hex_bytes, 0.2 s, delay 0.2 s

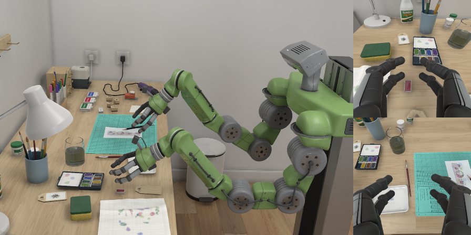R -124 660 1592, -67 74 -4, -6 0 100, 78, tips 18 -47 147, 18 47 147, -18 47 147, -18 -47 146. L -174 734 1305, -85 52 -4, -5 0 100, 30, tips 18 23 146, 18 -23 147, -18 -23 147, -18 23 146. Camera 811, 2 37 93, 100 -5 0

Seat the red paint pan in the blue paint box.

8008008008008008006098008008008008008008008008008008008007C57F07EB80681E802C2F800800800800800800800800800800800800
